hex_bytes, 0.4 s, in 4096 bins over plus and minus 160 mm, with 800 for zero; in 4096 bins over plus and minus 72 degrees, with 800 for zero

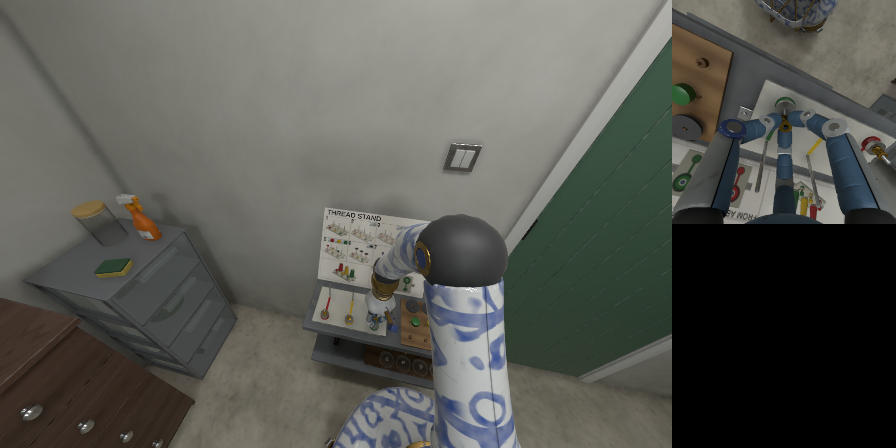R 134 720 366, 0 100 -1, -96 0 29, 8, tips 0 -11 146, 13 6 146, -9 7 146. Base. Camera 784, 0 65 76, 100 0 0

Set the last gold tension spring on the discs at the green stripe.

80D80386E800800800FFF800800800800800800800800800800800800
